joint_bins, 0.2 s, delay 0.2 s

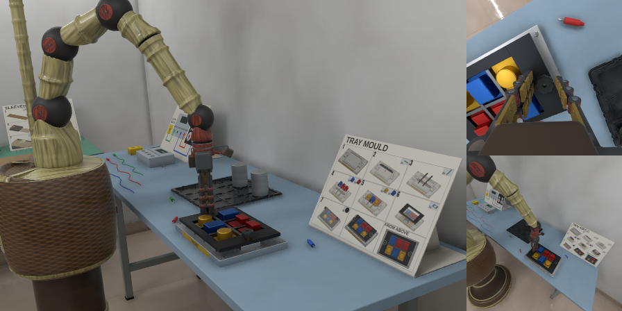R joints 40 18 40 90 0 32 159, 443 -341 870, -1 0 -100, 31 95 0, 44. Torso joints 252. Base. Camera -11 -1777 1376, 35 91 -23, 92 -37 -7

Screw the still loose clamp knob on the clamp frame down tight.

128 129 127 127 127 129 49 85 128 128 128 128
